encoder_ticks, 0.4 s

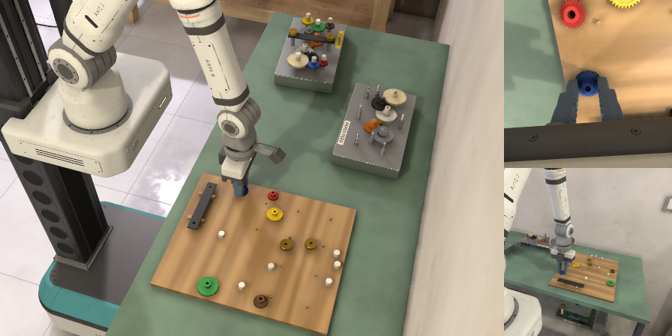R joints 9 30 132 1 18 -9, 440 -59 878, 0 0 -100, -1 -100 0, 22. Torso joints 545. Base. Camera 714 -822 1893, -20 62 -76, 95 31 0
2150,2391,3549,2058,2252,1946,22,545,0,0,2048

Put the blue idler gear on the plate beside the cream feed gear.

2150,2391,3548,2058,2252,1946,0,545,0,0,2048
